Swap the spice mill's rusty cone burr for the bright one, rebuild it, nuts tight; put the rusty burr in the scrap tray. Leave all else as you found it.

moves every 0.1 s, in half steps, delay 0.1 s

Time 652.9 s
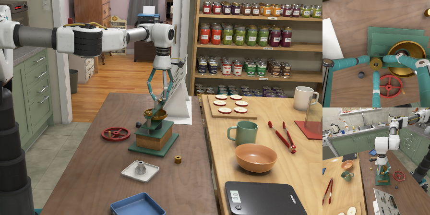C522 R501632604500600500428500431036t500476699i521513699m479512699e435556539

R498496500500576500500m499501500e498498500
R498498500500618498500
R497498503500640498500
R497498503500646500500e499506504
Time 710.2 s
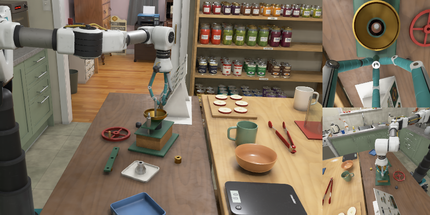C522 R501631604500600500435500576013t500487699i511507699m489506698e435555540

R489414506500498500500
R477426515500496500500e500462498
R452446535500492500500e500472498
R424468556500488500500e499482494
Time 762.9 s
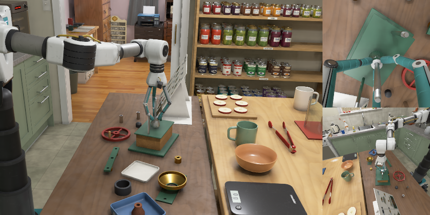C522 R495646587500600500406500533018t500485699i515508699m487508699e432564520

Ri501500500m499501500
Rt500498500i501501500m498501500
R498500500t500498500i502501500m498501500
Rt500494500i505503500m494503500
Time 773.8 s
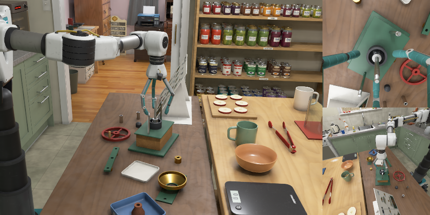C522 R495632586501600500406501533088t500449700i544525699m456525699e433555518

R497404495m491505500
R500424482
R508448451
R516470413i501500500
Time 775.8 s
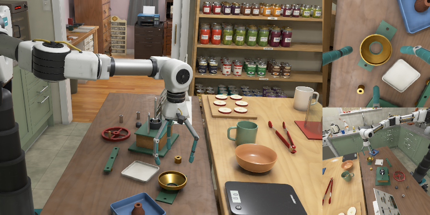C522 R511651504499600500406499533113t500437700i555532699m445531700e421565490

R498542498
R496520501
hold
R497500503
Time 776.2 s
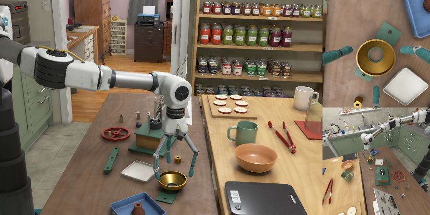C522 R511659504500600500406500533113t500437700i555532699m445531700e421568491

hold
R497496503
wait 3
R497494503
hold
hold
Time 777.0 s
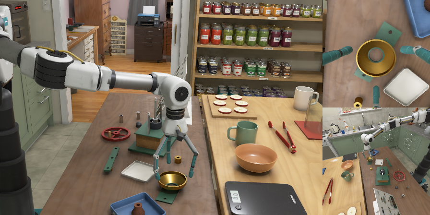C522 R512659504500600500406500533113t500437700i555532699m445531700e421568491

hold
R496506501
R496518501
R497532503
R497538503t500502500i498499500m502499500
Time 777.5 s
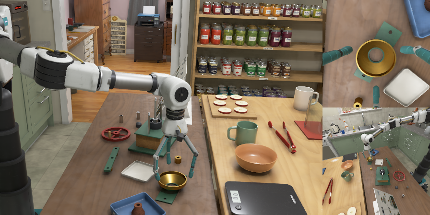C522 R511661504500600500406500533113t500437700i555532699m445531700e421569492

R497534505t500507500i493496500m507496500
R497526503t500511500i490494500m510494500
R497514503t500511500i491495500m509495500
Rt500506500i492495500m508495500
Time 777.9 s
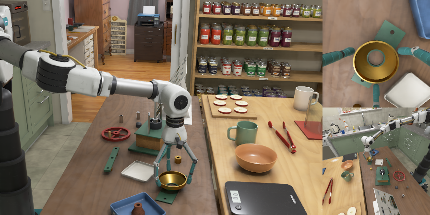C522 R512667504500600500406500533097t500445700i548528699m453527700e421572494

Rt500516498i478487498m521488498
Rt500527496i465479494m534480494
Rt500529496i463478493m536479493
Rt500528496m534479493
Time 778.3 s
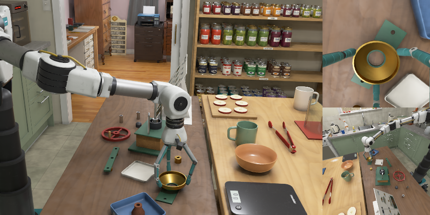C522 R512667504500600500406500533093t500447699i546528699m455527699e422572494

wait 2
R494484501
R494466501e503480493
R497426503
R497388505i465476493m534478493
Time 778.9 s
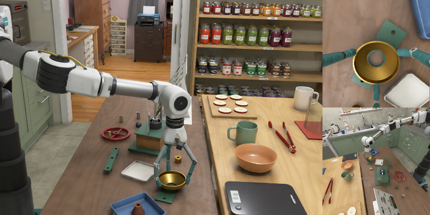C522 R511665504500600500406500533093t500447699i546528700m455527699e421569492

R493356516
R490342527
R488338548e504434491
R484346565e504438499
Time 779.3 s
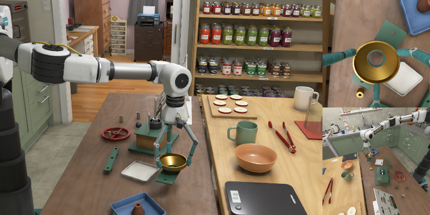C522 R511642506501600500406501533093t500447699i546528700m455527699e420559487

R480358588e508442510
R474374606e514448519
R472394625i465475493e519454533
R469412638
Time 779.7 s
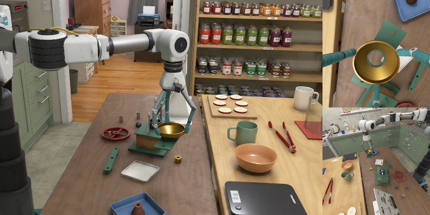C522 R508620521501600500406501533093t500447699i546528700m455527699e421549489

R467432650
R467448657
R465464659e531488565
R466474661e532490573
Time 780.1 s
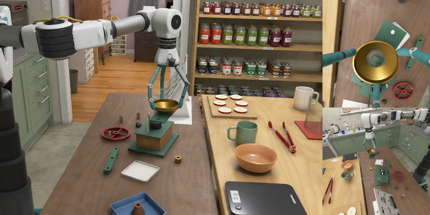C522 R503609546500600500406501533093t500447699i546527700m455527699e426546498

R464484662e532490579
R463492660e531494585
R468498644e526498582
R473502621
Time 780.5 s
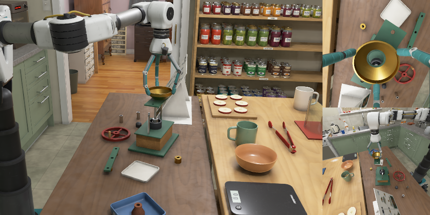C522 R498607573500600499406500533093t500447699i546527700m455527699e431544512

R481510582t500527497i466475492m533478493
R486516548
R492512520
hold
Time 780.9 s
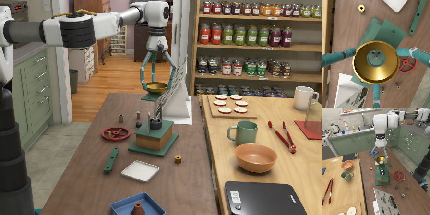C522 R495610586500600499406500533093t500447699i546527699m455526699e433546518

R497498503
hold
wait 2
R497502503
R497510505500498500500
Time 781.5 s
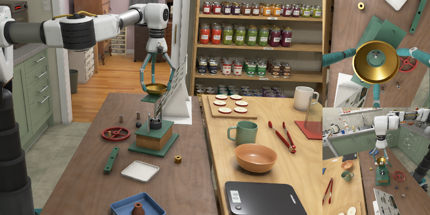C522 R495610587500600500406500533093t500447699i546527699m455526699e433546518

R497520505
R498526502
R498540500
R496550501i466474492
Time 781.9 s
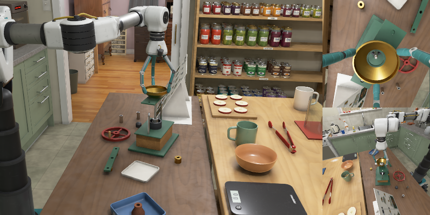C522 R495615587500600500405500532093t500447699i546527699m455526699e433549518

R497550503
R497544503
R497544503e500518502
R497550503
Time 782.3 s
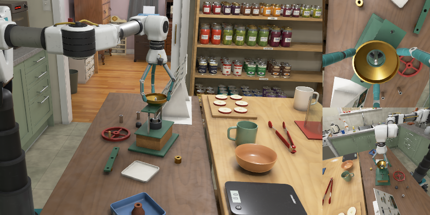C522 R495624587500600500405500532093t500446699i547527699m456526699e433553518

R496562501
R496570501m531478493
R499570504i465476492m528477494
R501550504t500522498i473482495m521483496
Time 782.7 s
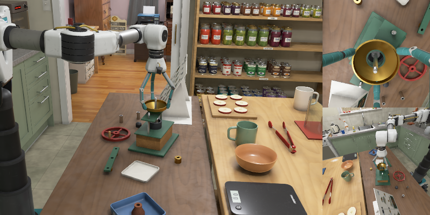C522 R495635587500600500405500533093t500445699i547526699m457526699e433559519

R497522503t500507500i491494500m507495500
R495508503t500499500i501500500m500501500
Rt500499500m500501500
R498498502t500499500i502500500m499501500
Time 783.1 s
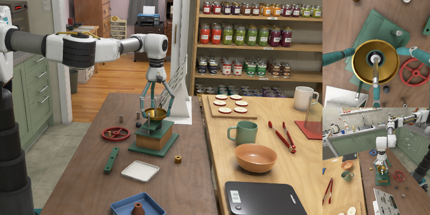C522 R495640587500600500405500532097t500443699i549527699m456527699e433560519

Rt500498500i502500500m498500500
Rt500495500i505503500m494503500
Rt500492500i506505500m490505500
Rt500496500i504504500m492504500
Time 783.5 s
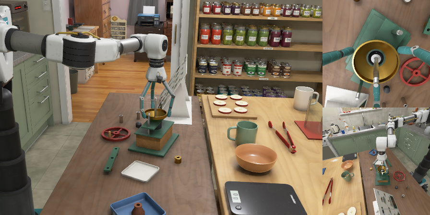C522 R495640587500600500405500532109t500437699i554530700m450530699e433560519

Ri501502500
hold
R498498500
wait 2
R496482501
R496464501
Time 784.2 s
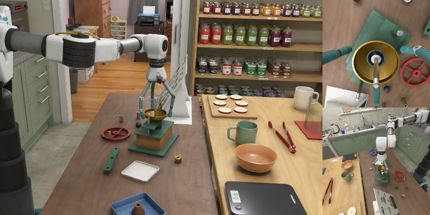C522 R495639587500600500405500532114t500436699i555532700m446532699e433560519

R498432502
R497410503t500504501i498499500m502498500e502454498
R497396503t500510501i493496500m507495500
R495398505t500513500i490494500m511493500
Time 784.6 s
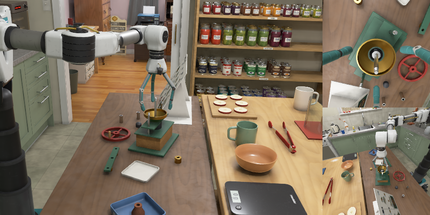C522 R495626587500600500405500532107t500441700i552530700m448530699e433554518

R487418515t500511500i490494500m511494500
R472440533500504500500t500512500i490494500m511494500
R450464562500510500500t500512500i490494500m510494500
R427482590500516500500t500512500i490494500m510494500e507492533
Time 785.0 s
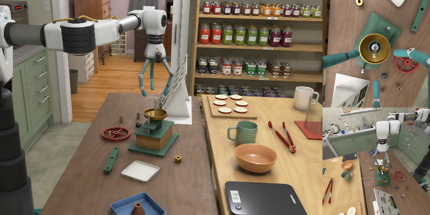C522 R491615591501600500406500534074t500458700i539522700m463522699e433549519

R412494611500520500500t500512500i489494500m510494500e510496547
R404502621498524500500t500512500i489494500m510494500e510500557
R402512622500526500500t500512500i489494500m510494500e510504563
R403524619500528502500t500506500i490495500m509495500
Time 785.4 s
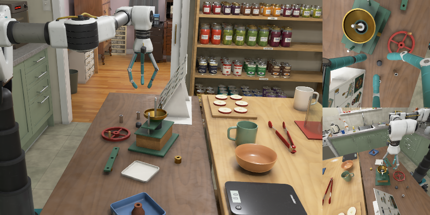C522 R476615610501600500411501546043t500474700i525514700m476514699e435548528

R406540615500530502500t500504500i495497500m504498500
R409558610500530502500t500504499i497498499m502499499
R417580600500530500500t500512497i488493496m512493496
R427600588500530500500t500499500i499500500m501499500
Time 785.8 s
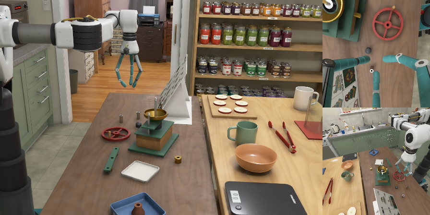C522 R461624629500600499421500561025t500482698i516510698m483510698e435553541

R444618570502528500500t500496501e493564553
R457630555502524500500i506503502
R471630535502520500500m498501501
R480618521500516500500
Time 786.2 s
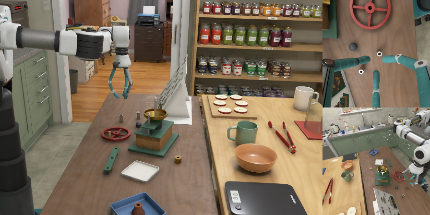C522 R453645639500600500431500572030t500479699i519511699m481511699e434564550

R490590510
R495560505502506498500
R497532503
hold
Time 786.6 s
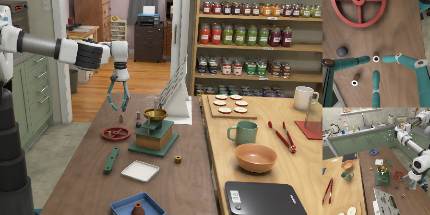C522 R452658640500600500435500576030t500479699i519511699m481511700e432572551

R498502500500500500500
hold
hold
hold
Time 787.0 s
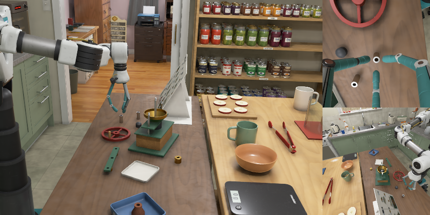C522 R452659640500600500435500576030t500479699i519511699m481511700e432572551

R497508503
R497518503
R497532503
R498540502t500502500i498499500m502499500
R498536502t500508500i493496500m507496500
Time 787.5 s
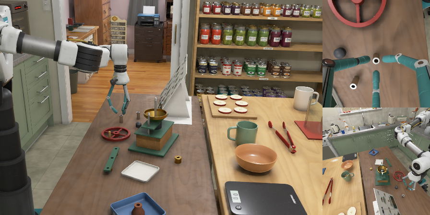C522 R452662640500600500435500576030t500479699i519511699m481511700e431575552

R498526502t500502499i498499499m503499499
R498514500t500506498i492496497m508495497
R498506500t500503500i497498500m503498500
Rt500502501i499499501
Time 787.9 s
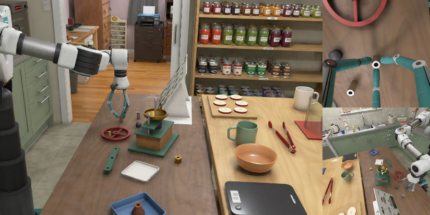C522 R452667640500600500435500576016t500485698i512507698m488507698e431577552

R498500500t500498501m500500501
Rt500502498i495497497m506497497
Rt500507497i490494496m510494496
Rt500508497i489494496m511494495
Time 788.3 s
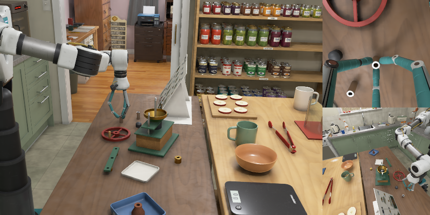C522 R452667640500600500435500576014t500485698i512506698m489506698e431577552

Rt500509498m511494496
R498490502
R498476502i490494496
R498448502m509493496e509466494
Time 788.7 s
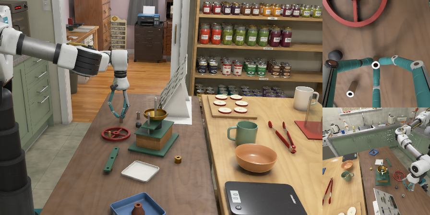C522 R452667640500600500435500576012t500487698i511506698m490507698e431576552

R498414500
R505380495
R514358489
R530350477
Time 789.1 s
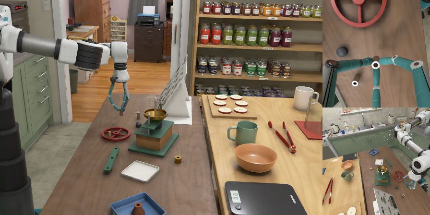C522 R453652640501600500435500576012t500486698i511506698m490506698e433567550

R548354465
R569368450e509424467
R588388436
R604414422
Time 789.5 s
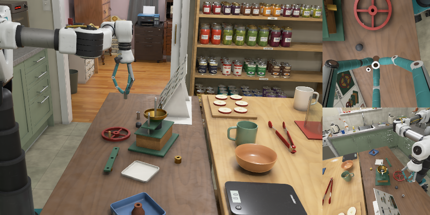C522 R462629633501600500435500576012t500486698i511506698m490506698e435554544

R615436416
R621460408
R625476407
R616490413e501490496
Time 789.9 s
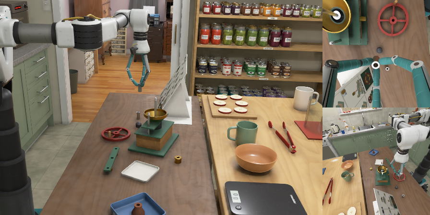C522 R482618618500600500435500576012t500486698i511506698m490506698e435550538

R602498422
R577504442
R548514465
R523516483
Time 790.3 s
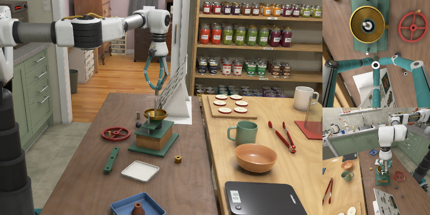C522 R499618606499600500435499576012t500486698i511506698m490506698e435550539

hold
Rt500508497m509492496
hold
R497498503
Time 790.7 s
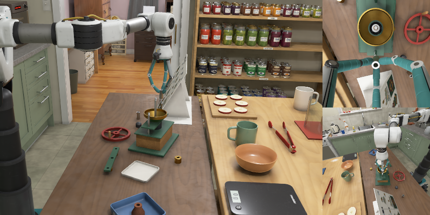C522 R501621604500600500435500576012t500486698i511506698m490506698e435550539

hold
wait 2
R497504503
R498512502
R498520500
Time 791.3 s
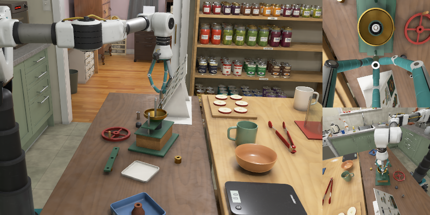C522 R501621604500600500435500576012t500486698i511506698m490506698e435551539

R498524500
R498534500
R496544501
R497558503
